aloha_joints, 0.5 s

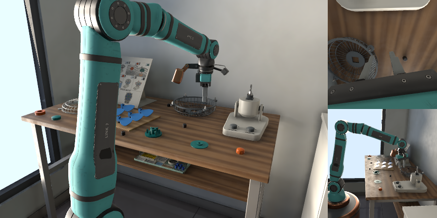R joints 30 4 103 3 68 -120, 626 -322 128, 10 -1 -100, -100 2 -10, 36. Base. Camera -497 -293 441, 94 14 -32, 14 -99 0
[0.532, 0.076, 1.791, 0.045, 1.186, -2.094, 0.32, 0.000, 0.000, 0.000]

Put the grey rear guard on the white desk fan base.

[0.412, 0.089, 1.816, 0.045, 1.104, -1.875, 0.32, 0.000, 0.000, 0.000]
